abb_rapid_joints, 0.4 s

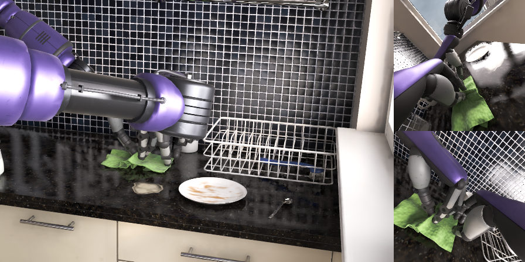R joints 79 -6 -94 63 -130 37 -137, 836 331 35, 12 20 -97, 70 68 23, 22, tips 26 58 217, 41 106 219, 11 107 219, -17 70 116, -38 68 104. L joints -63 120 32 107 41 5 49, 749 381 45, 21 -22 -95, -67 68 -30, 0, tips 25 -67 218, 42 -90 220, 11 -93 219, -18 -74 100, -38 -72 91. Torso joints 507. Camera -12 -1170 614, 52 81 -27, 85 -53 4
T_ROB_R: MoveAbsJ [78.8,-6.0,-94.1,62.9,-130.4,37.1,-136.5], vmax, fine, tool0;
T_ROB_R: g_MoveTo 22.4;
T_ROB_R: Set_thumb [26.0,57.8,217.5];
T_ROB_R: Set_index [41.2,106.2,219.2];
T_ROB_R: Set_middle [10.8,106.5,219.1];
T_ROB_R: Set_ring [-17.2,70.3,115.6];
T_ROB_R: Set_little [-37.6,68.4,103.9];
T_ROB_L: MoveAbsJ [-62.7,120.5,31.6,107.5,40.9,4.6,48.5], vmax, fine, tool0;
T_ROB_L: g_MoveTo 0.0;
T_ROB_L: Set_thumb [24.5,-67.0,217.6];
T_ROB_L: Set_index [41.7,-90.1,219.7];
T_ROB_L: Set_middle [10.8,-93.4,219.2];
T_ROB_L: Set_ring [-17.6,-73.6,99.8];
T_ROB_L: Set_little [-38.2,-72.4,90.7];
Set_torso [506.8];

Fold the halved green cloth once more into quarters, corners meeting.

T_ROB_R: MoveAbsJ [78.8,-6.0,-94.2,62.9,-130.5,37.0,-136.5], vmax, fine, tool0;
T_ROB_R: g_MoveTo 23.2;
T_ROB_R: Set_thumb [26.1,56.7,218.4];
T_ROB_R: Set_index [41.2,105.5,219.2];
T_ROB_R: Set_ring [-17.2,70.4,115.8];
T_ROB_R: Set_little [-36.9,68.2,103.1];
T_ROB_L: MoveAbsJ [-62.6,120.5,31.6,107.5,40.9,4.6,48.5], vmax, fine, tool0;
T_ROB_L: g_MoveTo 33.1;
T_ROB_L: Set_thumb [26.5,-52.8,217.9];
T_ROB_L: Set_index [41.6,-111.2,219.7];
T_ROB_L: Set_middle [10.7,-111.6,219.5];
T_ROB_L: Set_ring [-17.6,-70.9,112.0];
T_ROB_L: Set_little [-37.2,-68.4,102.7];
